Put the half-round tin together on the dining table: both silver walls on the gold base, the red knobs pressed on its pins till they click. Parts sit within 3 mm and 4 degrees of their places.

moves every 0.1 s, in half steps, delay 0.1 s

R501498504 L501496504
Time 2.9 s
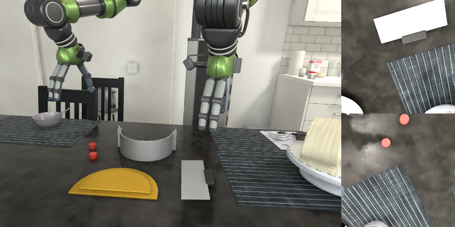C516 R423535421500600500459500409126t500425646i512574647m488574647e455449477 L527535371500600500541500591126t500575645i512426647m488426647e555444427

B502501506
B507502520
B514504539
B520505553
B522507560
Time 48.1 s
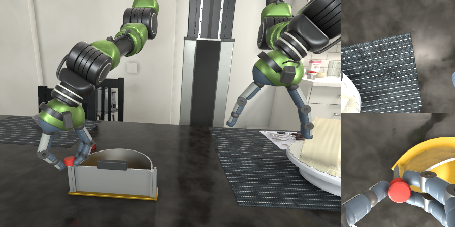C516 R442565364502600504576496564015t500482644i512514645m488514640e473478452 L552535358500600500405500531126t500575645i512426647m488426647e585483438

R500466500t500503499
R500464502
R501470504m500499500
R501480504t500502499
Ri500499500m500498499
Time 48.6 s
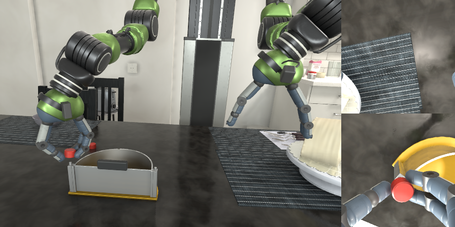C516 R442559363502600504576496565016t500484643i512517646m488517643e473480454 L552535358500600500405500531126t500575645i512426647m488426647e585483438

Rm500497499
Ri500498499m500497498
Rm500497498
Rm500497498
Rm500497499
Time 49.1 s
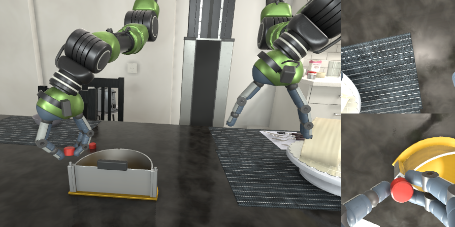C516 R442559363502600504576496565015t500484643i512516646m488516641e473480455 L552535358500600500405500531126t500575645i512426647m488426647e585483438

Rt500502500i500498499m500497499
hold
R500502502506492501500m500496499
R502504500512484500500
R502506500516476500500t500503499
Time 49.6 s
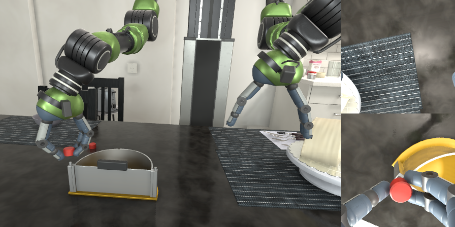C516 R442559363501600506575495566015t500483643i512516645m488515641e473480454 L552535358500600500405500531126t500575645i512426647m488426647e585483438

R502508500518474500500
R502510500516476500500i500498500
R500512500514478500500
R502512502510484501500
R501510504t500504498
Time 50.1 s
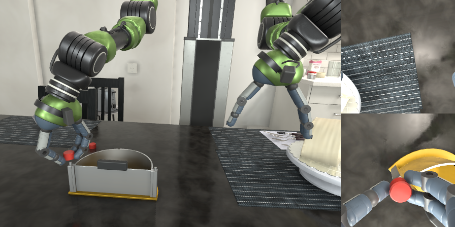C516 R442561363499598518563487577015t500483643i512515645m488515641e472474447 L552535358500600500405500531126t500575645i512426647m488426647e585483438

R501510504
R501508504
R501510504
R500510502
hold
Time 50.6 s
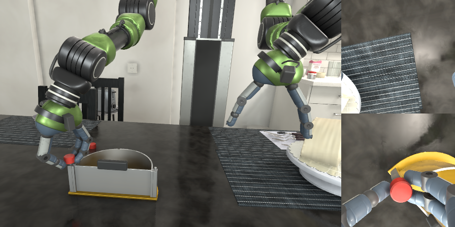C516 R442564363499598519561486578014t500484643i512515646m488515641e471471444 L552535358500600500405500531126t500575645i512426647m488426647e585483438

Rt500504499
hold
R501500504
Ri500498499
hold
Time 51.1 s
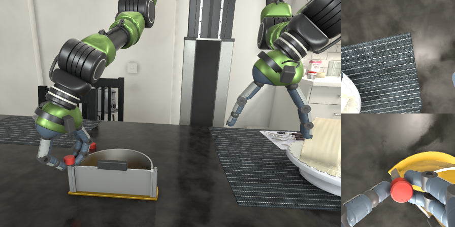C516 R442564363499598519561486578014t500484643i512516646m488516641e471470443 L552535358500600500405500531126t500575645i512426647m488426647e585483438

Rt500497500i500506500m500503501
Rt500493501i500509500m500509504
Rt500491502i500510501m500513506
Rt500492502i500506501m500515506
hold
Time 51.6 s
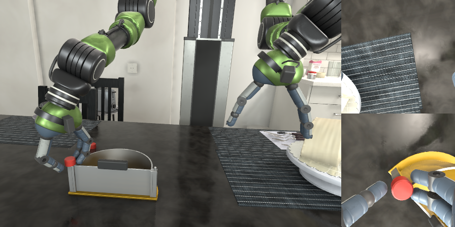C516 R442565363499598519561485578030t500477644i512524646m488524645e471470443 L552535358500600500405500531126t500575645i512426647m488426647e585483438

Rm500501501
Rm500495499
Rm500495499
hold
hold
hold
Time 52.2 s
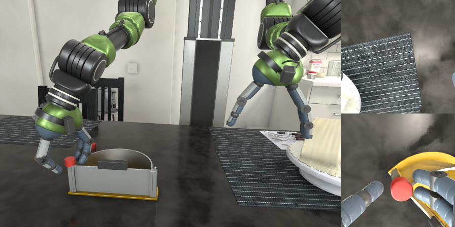C516 R442565363499598519561486578035t500474645i512525646m488526646e471470443 L552535358500600500405500531126t500575645i512426647m488426647e585483438

hold
R501496504
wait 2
R501484506488502500500
R501472506478502499500t500503500i500496500m500496500
R503462510469502498500t500504500
R501460510469502498500t500504500i500496500m500496500
R501470510478500499500t500504500i500496500m500496500
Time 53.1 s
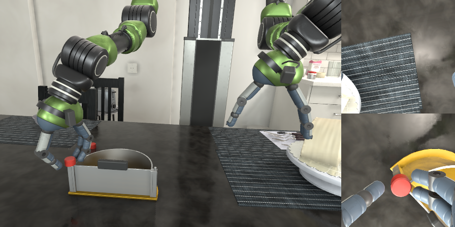C516 R442562363499600510562493578030t500476645i512523646m488523646e473479452 L552535358500600500405500531126t500575645i512426647m488426647e585483438

R501484506t500504500i500496500m500496500
Rt500504500i500496500m500496500
Rt500504500i500496500m500496500
Rt500504500i500496500m500496500
Rt500504500i500496500m500496500
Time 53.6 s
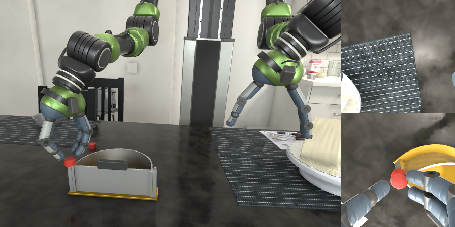C516 R442558364500600500562500579019t500482645i512518646m488518646e474484460 L552535358500600500405500531126t500575645i512426647m488426647e585483438

Rt500504500i500496500m500496500
Rt500504500i500496500m500496500
Rt500504500i500496500m500496500
Rt500504499i500497499m500497499
Rt500515493i500488495m500488495
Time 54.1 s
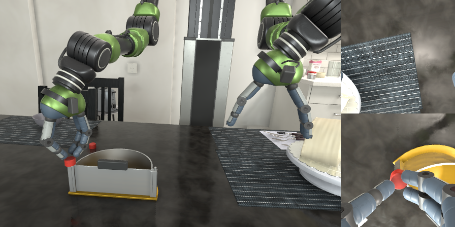C516 R442558364500600500562500579006t500488645i512511646m488512646e474484460 L552535358500600500405500531126t500575645i512426647m488426647e585483438

Rt500504499i500497499m500497499
Rt500510495i500491497m500492497
R500500502t500494503i500504502m500504502
R500506500t500493503i500504502m500504502
R500514500
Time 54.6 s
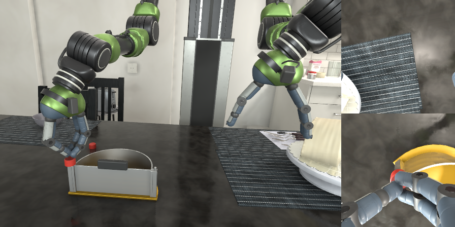C516 R442558364500600500562500579000t500496642i512505644m488506644e474484460 L552535358500600500405500531126t500575645i512426647m488426647e585483438

R500520500
R501526504m500501501
R501534508i500502502
R501542510t500501500i500503502m500503502
R500550512t500506497i500499500m500499500
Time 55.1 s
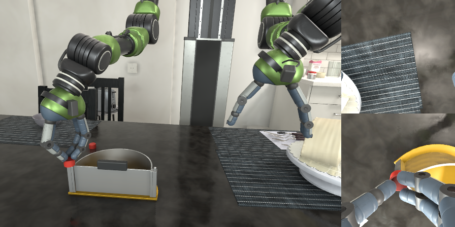C516 R442559363499600499561501579002t500489645i512507645m488508645e473483458 L553535359500600500405500531126t500575645i512426647m488426647e585483438

R500556514t500512495i500495499m500495499
R500556516t500518491i500490497m500490497
Rt500524487i500486495m500486495
Rt500524486i500487494m500487494
Rt500520489i500490496m500490496
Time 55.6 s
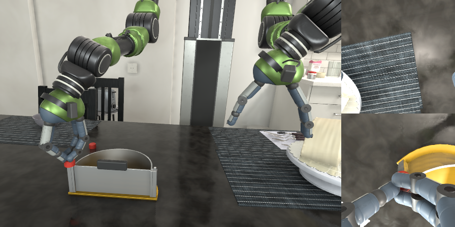C516 R441561362498600497561503579000t500494641i512500641m488501641e473482457 L553535359500600500405500531126t500575645i512426647m488426647e585482438

R509546525t500518491i500491497m500492497
Rt500518491i500491497m500491497
R509536523t500515493i500494498m500494498
R509520519t500513495i500496499m500496499
R508504517t500510496i500499500m500499500
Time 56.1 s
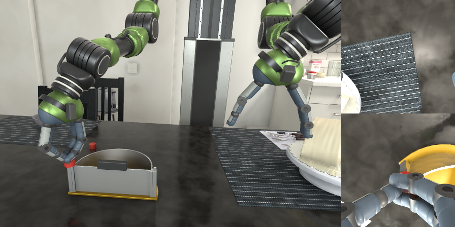C516 R441561362498600497561503579000t500496640i512499641m488499641e473482457 L553535359500600500405500531126t500575645i512426647m488426647e585483438

R508490513t500498501i500509503m500509503
R508484511t500483504i500521505m500521505
R507484507t500479504i500524505m500524505
Ri500522504m500521504
Ri500515502m500513502
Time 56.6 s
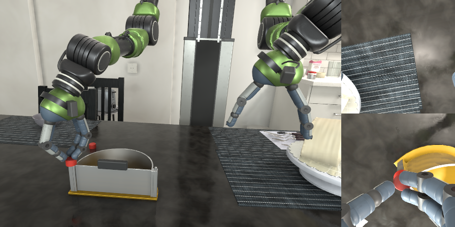C516 R442559363500600500562500579014t500483644i512515645m488515645e474484460 L552535358500600500405500531126t500575645i512426647m488426647e585483438

Rt500496501i500505501m500504501
Ri500500501
Ri500498500m500499500
hold
hold
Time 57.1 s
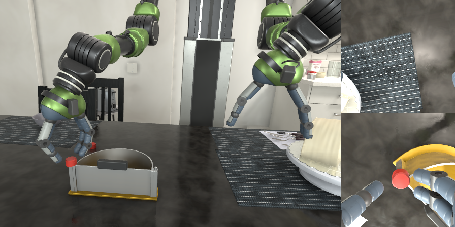C516 R442559364500600500562500579035t500474646i512526647m488526647e474483460 L552535358500600500405500531126t500575645i512426647m488426647e585483438

hold
R503514504500500498500
R503526506t500505500i500495500m500495500
R503524504
R501514504t500505500i500495500m500495500
Rt500505500i500494500m500495500
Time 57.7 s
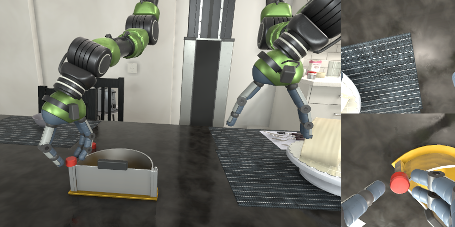C516 R443562364501600500562499579028t500477646i512522647m488522647e474483459 L552535358500600500405500531126t500575645i512426647m488426647e585483438

Rt500505500i500494500m500495500
Rt500505500i500494500m500495500
Rt500505500i500494500m500495500
Rt500501500i500498500m500499500
Rt500506497i500495497m500495498
Rt500512495i500490496m500491497
Rt500516493i500487495m500488495
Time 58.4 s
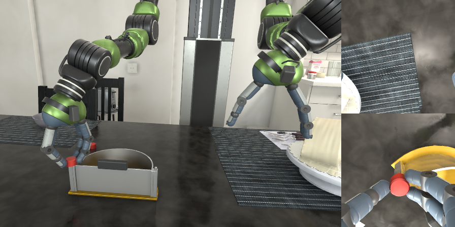C516 R443563364501600500562499579017t500482646i512516647m488516647e473483459 L552535358500600500405500531126t500575645i512426647m488426647e585483438

hold
hold
R502492502
R502490502
R500490502
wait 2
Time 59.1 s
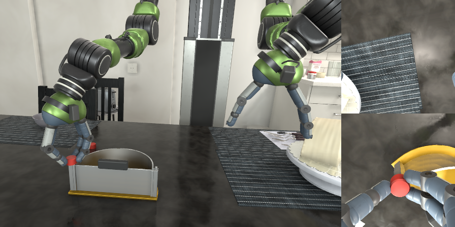C516 R443562364501600500562499579014t500484645i512515647m488515646e474483459 L552535358500600500405500531126t500575645i512426647m488426647e585483438

R500496502
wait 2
R500494502
hold
R500494502
hold
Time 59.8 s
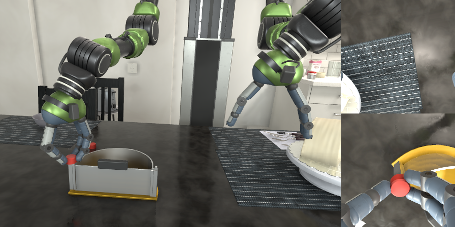C516 R443561364501600500562499579014t500484645i512515647m488516646e474483459 L552535358500600500405500531126t500575645i512426647m488426647e585483438

hold
R500500502t500524488i500479491m500480491
R500504502t500536477i500469483m500470484
R498506500t500539473i500466480m500467481
R500506500t500530482i500474487m500474487
R500504502t500511496i500491497m500491497
Rt500499500i500501500m500501500
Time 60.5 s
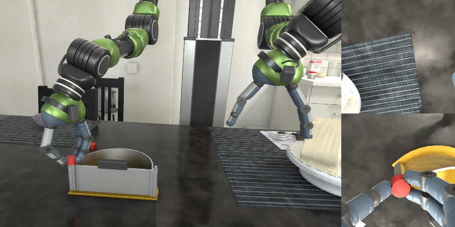C516 R442562364501600500562499579012t500486644i512514646m488515646e473483459 L552535358500600500405500531126t500575645i512426647m488426647e585483438

Rt500497500i500503500m500502500
Rt500497500i500503500m500503500
R500498502t500497500i500504500m500504500
Rt500492500i500509500m500508500
Rt500493501i500507500
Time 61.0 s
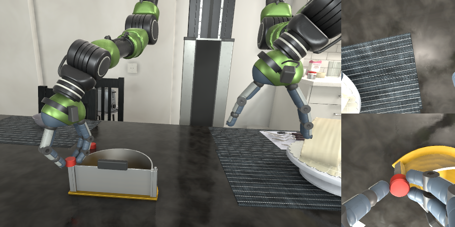C516 R442563364501600500562499579021t500481645i512518647m488519646e473483459 L552535358500600500405500531126t500575645i512426647m488426647e585483438

hold
hold
R500494502
R501476504
R500460514498504500500t500499500i500501500m500501500
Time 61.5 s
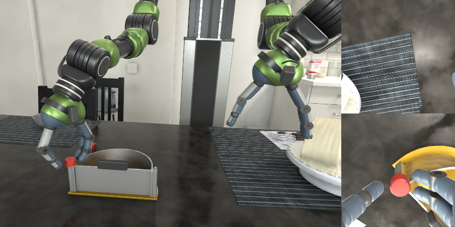C516 R442562364501600500562499579034t500474646i512525647m488525646e473483459 L552535358500600500405500531126t500575645i512426647m488426647e585483438

R495462551498508500500
R488478594500514500500
R481496632500516500500
R478506650500518500500
R477514658500518500500
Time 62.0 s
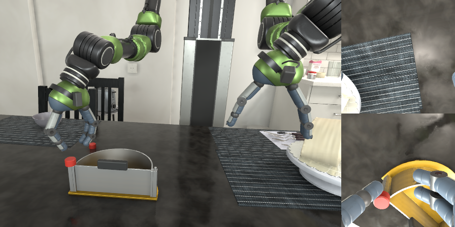C516 R440558378501600499567500574036t500473646i512526647m488526646e475490472 L552535358500600500405500531126t500575645i512426647m488426647e585483438

R477518660502520500500
R477524660502520502500
R477530658502520502500
R479538646502518502500
R483546627500516500500
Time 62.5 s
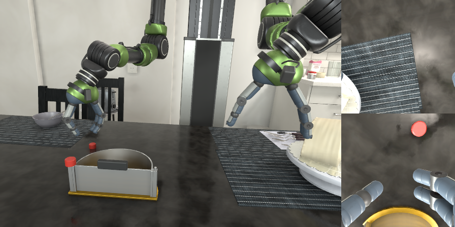C516 R435562411500600499577500564036t500473646i512526647m488526646e482497499 L552535358500600500405500531126t500575645i512426647m488426647e585483438

R488550588500512500500
R495550551
R499536520
R499520508
hold
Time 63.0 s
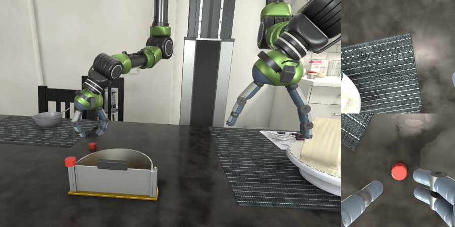C516 R433572425500600500581500559036t500473646i512526647m488526646e487497510 L552535358500600500405500531126t500575645i512426647m488426647e585483438

R500500502
hold
hold
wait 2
R500500498
hold
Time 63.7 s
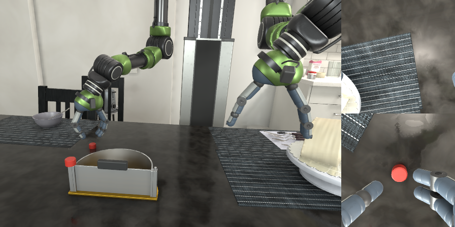C516 R433572425500600500581500559036t500473646i512526647m488526646e487497510 L552535358500600500405500531126t500575645i512426647m488426647e585483438

hold
R502500502
hold
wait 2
R501520504500502500500
R501540504
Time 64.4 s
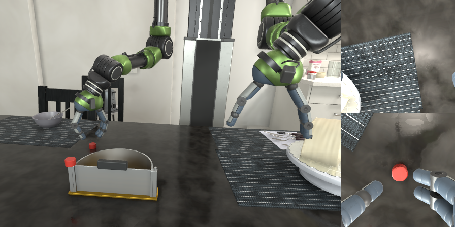C516 R433573425500600500581500559036t500473646i512526647m488526646e487497510 L552535358500600500405500531126t500575645i512426647m488426647e585483438

R501550504
R500544502
R502528502
hold
hold
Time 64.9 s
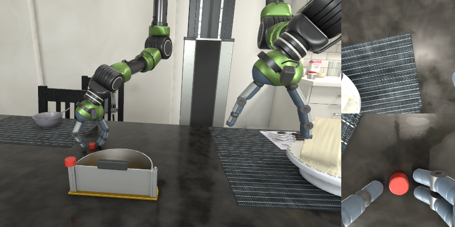C516 R433581425500600500581500558036t500473646i512526647m488526646e486497508 L552535358500600500405500531126t500575645i512426647m488426647e585483438

R500500502t500504500i500496500m500496500
Rt500505500i500495500
Rt500505500i500495500m500496500
Rt500505500i500495500m500496500
Rt500505500i500495500m500496500
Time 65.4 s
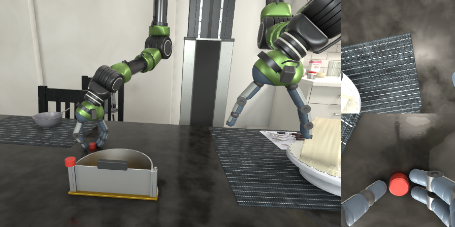C516 R433581425500600500581500558027t500478646i512521647m488522646e486497508 L552535358500600500405500531126t500575645i512426647m488426647e585483438

Rt500505500i500495500m500496500
Rt500505500i500495500m500496500
Rt500505500i500495500m500496500
Rt500500499i500500499m500496500
Rt500504498i500497498m500498499
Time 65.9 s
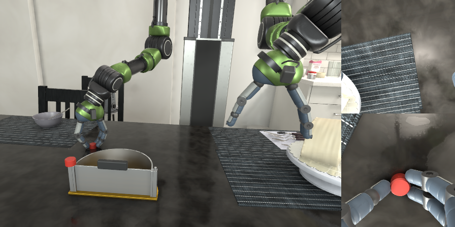C516 R433581425500600500581500558017t500483646i512517647m488517647e486497508 L552535358500600500405500531126t500575645i512426647m488426647e585483438

Rt500510496i500492497m500495498
Rt500515495i500489497m500492497
Rt500511496i500491497m500493497
R500490502m500492497
R500482502i500490497
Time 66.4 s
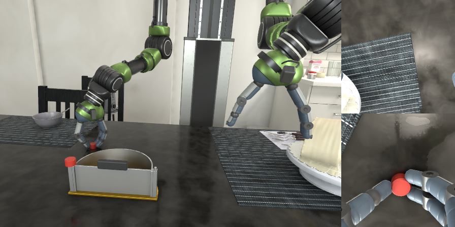C516 R433581425500600500581500558015t500485645i512517647m488517646e486497508 L552535358500600500405500531126t500575645i512426647m488426647e585483438

R500470502
R500460500
R500458502
R502460502
R502472502502500500500
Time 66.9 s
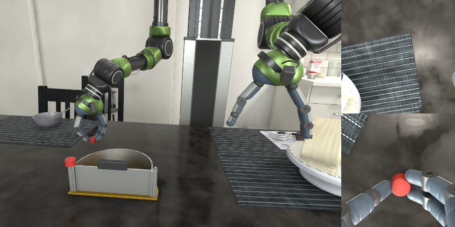C516 R433575425500600500581500558015t500485645i512517647m488517646e487497510 L552535358500600500405500531126t500575645i512426647m488426647e585483438

hold
hold
hold
hold
R514488486
R532476468500498500500
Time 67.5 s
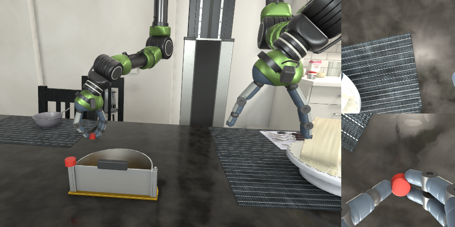C516 R433572425500600501581500558015t500485645i512517647m488517646e487497510 L552535358500600500405500531126t500575645i512426647m488426647e585483438

R555462442500494500500
R573452424500490500500
R585448410500486500500
R590446403500484500500
R594450401500482498500
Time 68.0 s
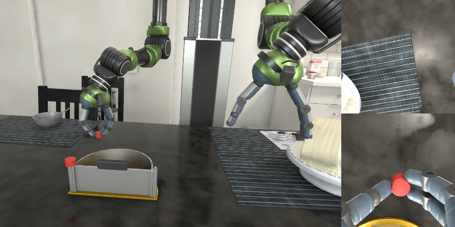C516 R444565414500600501579500562015t500485645i512517647m488517646e485497505 L552535358500600500405500531126t500575645i512426647m488426647e585483438

R596452401500480498500t500510496i500489496m500491497
R596454401500478498500t500509497i500490497m500492498
R595456399502478498500i500489496m500491497
R595458399502476498500i500490497m500492498
R597460398502476498500m500492497
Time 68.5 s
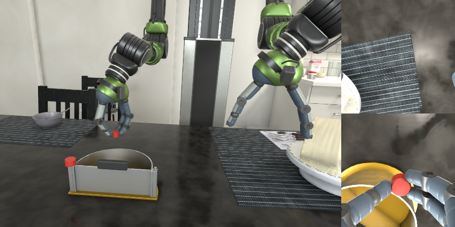C516 R463556393500600501569499572015t500485645i512516647m488517646e484496491 L552535358500600500405500531126t500575645i512426647m488426647e585483438

R597466398500474498500
R597470396500472498500
R595480399500470498500t500510496i500490496
R590490405500470498500
R569510428500476498500t500512496i500489496m500491497
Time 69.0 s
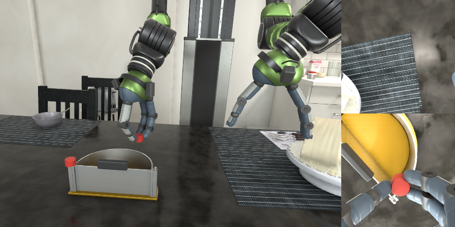C516 R483549371500600503554498584015t500485645i512516647m488517646e488490471 L552535358500600500405500531126t500575645i512426647m488426647e585483438

R544526454500482500500t500513494i500488495m500490496
R521526479t500514494
hold
Rt500509497i500491497m500493498
hold
